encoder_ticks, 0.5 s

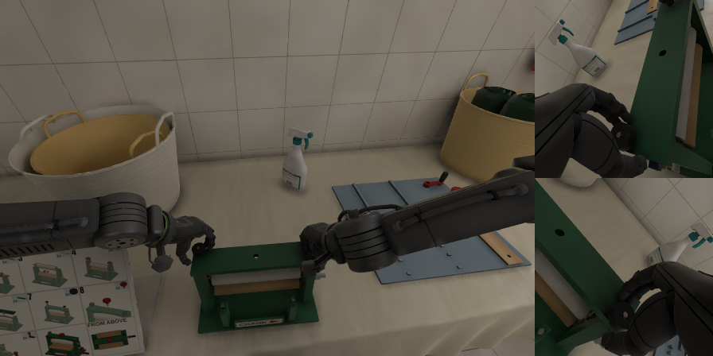R joints 114 46 -129 138 44 -60 95, 419 -125 205, -2 -1 -100, 98 21 -2, 39, tips 13 15 104, 20 67 105, 5 66 106, -8 35 52, -18 33 47. L joints 103 55 -116 126 65 -43 39, 449 124 205, -3 2 -100, -73 68 3, 40, tips 13 -13 104, 20 -65 105, 5 -66 105, -8 -34 56, -18 -33 50. Torso joints 744. Base. Camera 139 -6 661, 77 -6 -63, -7 -100 0
3346,2572,576,3620,2554,1361,3130,39,13,15,104,20,67,105,5,66,106,-8,35,52,-18,33,47,3221,2671,723,3481,2784,1560,2493,40,13,-13,104,20,-65,105,5,-66,105,-8,-34,56,-18,-33,50,744,0,0,2048

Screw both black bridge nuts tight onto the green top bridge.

3295,2691,629,3445,3191,1670,1848,38,13,14,104,20,66,105,6,65,106,-8,34,56,-17,32,50,3211,2505,741,3530,2618,1126,3292,38,12,-14,104,20,-64,105,5,-65,105,-8,-34,56,-18,-33,50,745,0,0,2048
